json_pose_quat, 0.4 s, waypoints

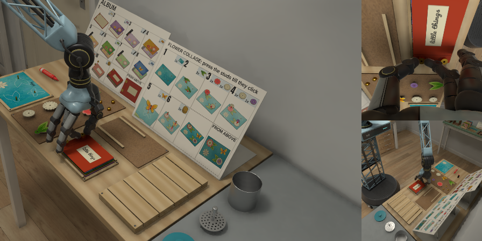R 753 39 873, -1 1 -100, -99 16 2, 11, tips 0 -18 175, 30 94 177, 0 16 177, -30 94 177. Base. Camera 110 -757 1666, 67 45 -59, 61 -79 10
{"arm": {"position": [0.753, 0.039, 0.873], "rotation": [0.001, 0.648, -0.761, -0.009], "gripper": 0.011, "thumb": [0.000, -0.018, 0.175], "index": [0.030, 0.094, 0.177], "middle": [0.000, 0.016, 0.177], "ring": [-0.030, 0.094, 0.177]}, "base": [0.000, 0.000, 0.000]}

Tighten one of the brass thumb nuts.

{"arm": {"position": [0.751, 0.042, 0.871], "rotation": [0.001, 0.587, -0.809, -0.009], "gripper": 0.000, "thumb": [0.000, -0.011, 0.172], "middle": [0.000, 0.004, 0.173]}, "base": [-0.001, 0.000, 0.000]}
